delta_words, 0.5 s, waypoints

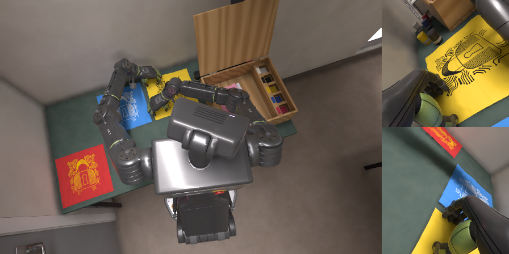R -199 1180 491, 0 100 3, -94 1 -34, 49, tips 15 14 125, 21 79 125, 4 79 125, -12 79 122, -28 82 109. L -249 1179 662, 0 100 0, -95 0 -30, 49, tips 16 -15 125, 21 -78 126, 4 -79 125, -13 -79 121, -28 -81 109. Base. Camera 1194, -3 95 32, 100 3 0

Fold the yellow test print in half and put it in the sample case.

R right 1 down 3 tipnear 1 tipleft 1 close 21t500505500i500493500m500492500r500491500l500493500 L down 5 tipnear 1 tipleft 1 close 13t500493500i500509500m500508500r500508500l500509500 B499499500
